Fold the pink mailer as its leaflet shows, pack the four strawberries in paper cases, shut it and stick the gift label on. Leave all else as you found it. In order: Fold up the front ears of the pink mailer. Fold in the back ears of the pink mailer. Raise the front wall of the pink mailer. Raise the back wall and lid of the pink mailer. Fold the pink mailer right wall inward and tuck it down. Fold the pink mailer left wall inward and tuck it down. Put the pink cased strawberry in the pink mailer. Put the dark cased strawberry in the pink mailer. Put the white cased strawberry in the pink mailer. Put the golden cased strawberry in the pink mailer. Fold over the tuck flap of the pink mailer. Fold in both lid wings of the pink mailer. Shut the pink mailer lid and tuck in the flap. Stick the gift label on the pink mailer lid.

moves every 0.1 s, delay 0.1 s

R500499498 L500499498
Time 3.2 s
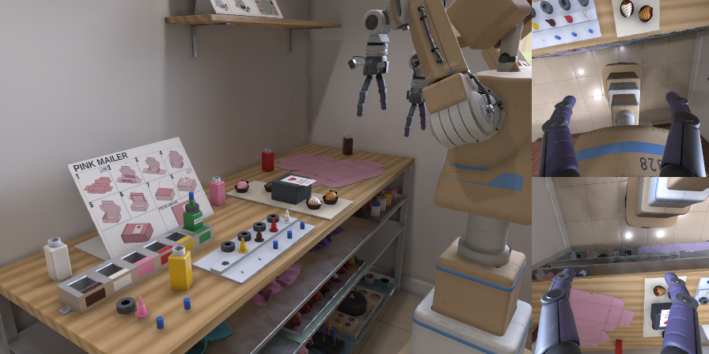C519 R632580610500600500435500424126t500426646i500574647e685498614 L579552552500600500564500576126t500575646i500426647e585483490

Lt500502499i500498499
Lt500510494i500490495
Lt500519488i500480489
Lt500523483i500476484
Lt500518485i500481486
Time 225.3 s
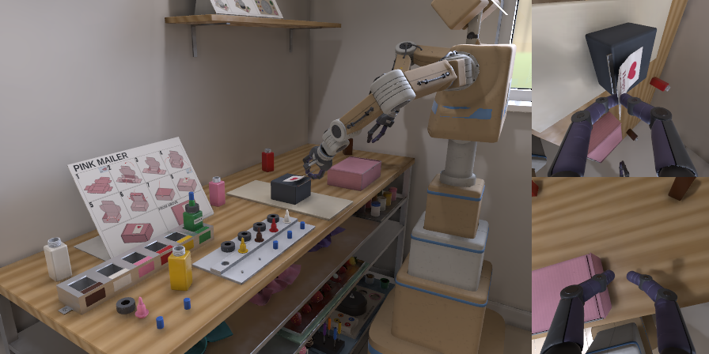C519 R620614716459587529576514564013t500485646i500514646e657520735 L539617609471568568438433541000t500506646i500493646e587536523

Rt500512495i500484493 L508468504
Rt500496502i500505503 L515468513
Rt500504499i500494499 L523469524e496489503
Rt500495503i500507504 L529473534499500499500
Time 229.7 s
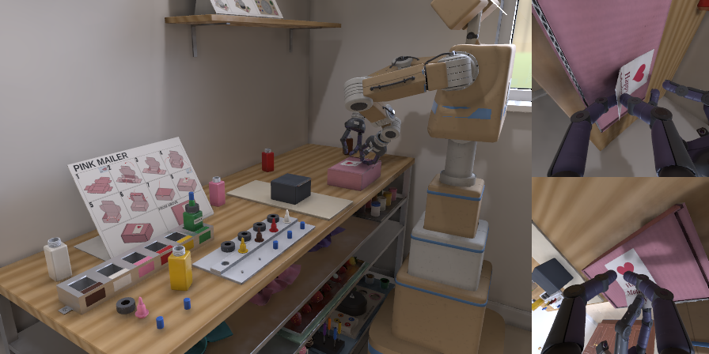C519 R587623685473591468590536525008t500487646i500512647e652536729 L602626673474572565434438542000t500507646i500493646e578548596

R494521488
R499513497
R501506500
Ri500504502
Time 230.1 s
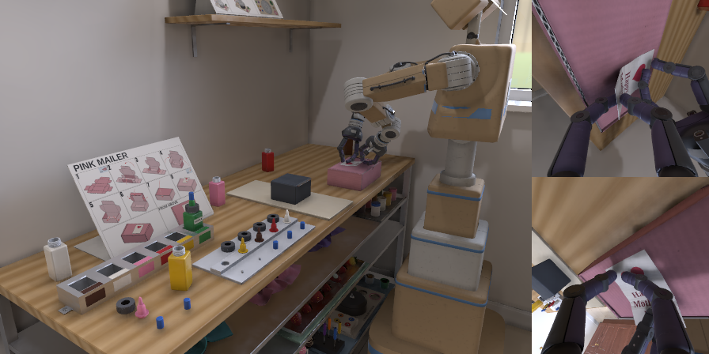C519 R585628682472591468590536525004t500487646i500508644e651541724 L603626673474572565434438542000t500507646i500493646e578548596

Ri500506503 Lt500497498i500503499
Ri500507504
Ri500508504
Ri500509504
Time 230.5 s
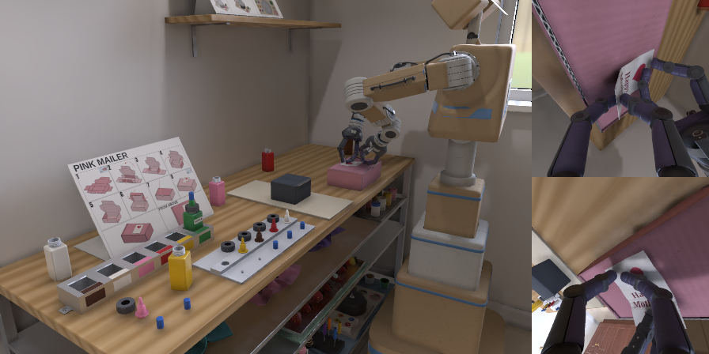C519 R585629682472591468590536525004t500487646i500508644e651541724 L602626673474572565434438542000t500507645i500493646e578548596

Ri500510505 Lt500498500i500502500
Ri500511505 L500498500t500500501i500501500
R502502500i500512505 L500497501t500502500i500498500
Ri500512505 L499497501t500505500i500496500
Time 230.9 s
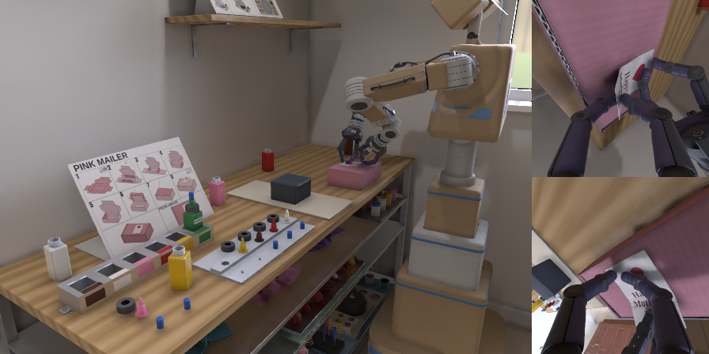C519 R585628682472591468590537525005t500487646i500508645e651541724 L602626673474572565434438542000t500507646i500492647e578547596

Ri500513506 Lt500509500i500492500
Ri500514506 L499498501i500491500
Ri500515506 L502497499i500491500
Ri500515505 L505496497
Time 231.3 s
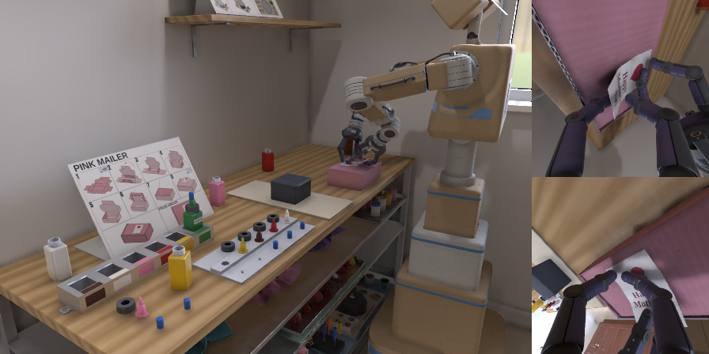C519 R585628682472590468590537525005t500487646i500509645e651541724 L602625673474572565434438542015t500516646i500484646e578547596

Ri500516506 L509495495i500496500
L512495493
Ri500517506 L515492492499501497500
L517488491497501494500
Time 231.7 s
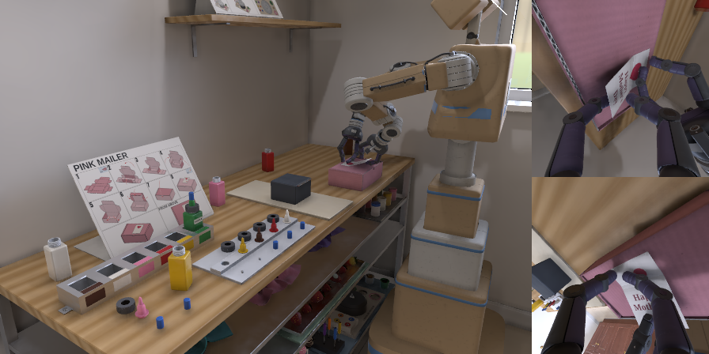C519 R585628682472590468590537525007t500487646i500511646e651540725 L604624672474572565434438542016t500516646i500483647e578548596

Ri500517505 L518484490495501492500
L517482490494500492500i500497500
Ri500517505 L511485492495500494500
Ri500518505 Li500500501
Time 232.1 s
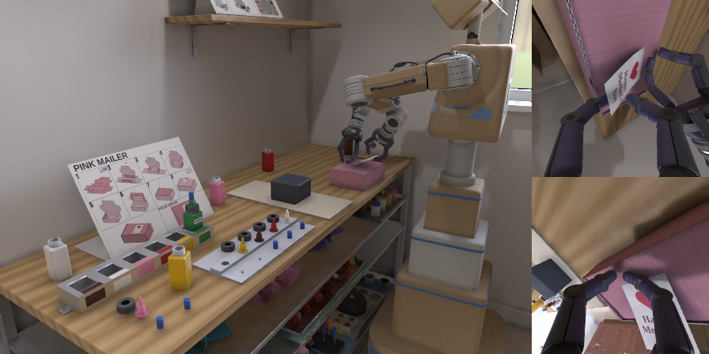C519 R585628682472590468590537525007t500487646i500511646e651540724 L611618668482578560428448546019t500516646i500480646e578544598

Li500501500
Li500502500
Ri500519505 Li500503500
hold
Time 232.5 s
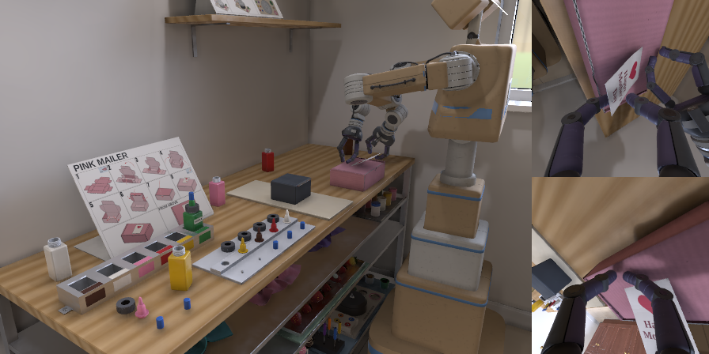C519 R585628682472590468590537525007t500487646i500511646e651540724 L611618668483579559428449547018t500516646i500482647e578544598

Ri500519505 Li500502500
Ri500519505 L501499499500500499500i500502500
Ri500520505
hold
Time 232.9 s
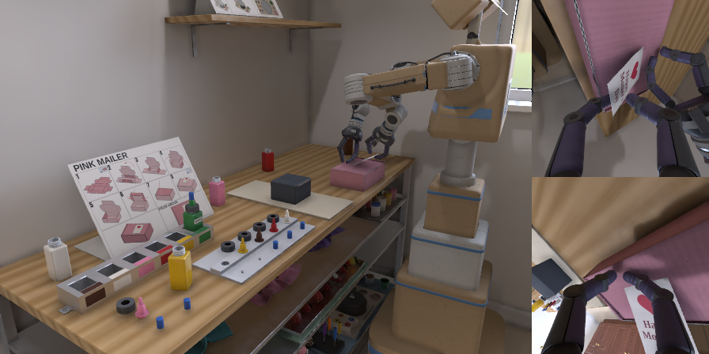C519 R585628682472590468590537525008t500487646i500511646e651540724 L611618668484579559427450547016t500516646i500484647e577544597

L502498500t500497500i500501500
Lt500495500
Ri500520506 Lt500495500
Lt500495500
